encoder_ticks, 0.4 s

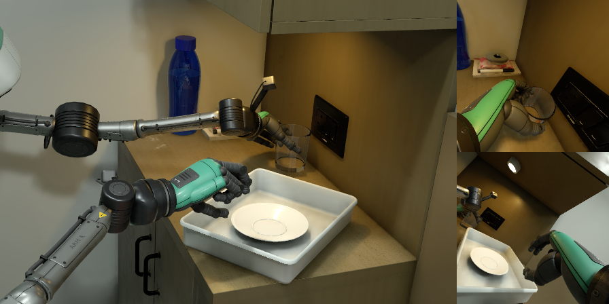R joints 23 82 4 138 13 -37 72, 601 -230 915, 76 16 -64, 62 13 77, 36, tips 15 21 124, 24 72 125, 7 72 125, -10 40 66, -22 39 60. L joints 98 -3 -41 37 -15 -72 130, 888 128 848, 80 -14 -58, -17 -99 0, 70, tips 14 -7 125, 20 -91 126, 4 -92 125, -13 -89 122, -27 -91 108. Torso joints 64. Camera 204 -1184 1443, 34 85 -39, 93 -35 6
2310,2983,2098,3622,2197,1623,2872,36,15,21,124,24,72,125,7,72,125,-10,40,66,-22,39,60,3164,2009,1583,2472,1883,1233,3525,70,14,-7,125,20,-91,126,4,-92,125,-13,-89,122,-27,-91,108,64

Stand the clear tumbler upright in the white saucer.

2308,2981,2097,3622,2194,1623,2873,36,15,21,124,24,72,125,7,72,125,-10,40,66,-21,39,60,3204,2062,1530,2582,2001,1187,3454,55,17,-33,122,21,-74,125,5,-81,124,-13,-85,122,-27,-89,109,65
